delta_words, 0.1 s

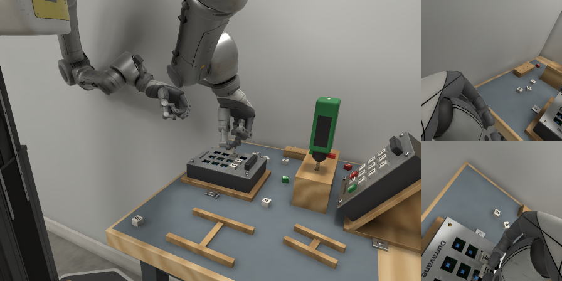R 53 270 637, -5 96 -28, 61 25 75, 3, tips 17 37 122, 19 63 124, 7 48 70, -11 46 62. L -96 250 818, 32 69 -65, -85 -9 -52, 3, tips 17 -36 122, 18 -65 124, 7 -47 81, -11 -44 71. Base. Camera 1230, 0 36 93, 100 -1 0

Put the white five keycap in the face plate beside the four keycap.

R left 3 down 7 near 7 ccw 3 close 3t501506498i500496498m500500501r500500500 L right 0 open 1t500501500i500500500m500500500r500500501 B500500500
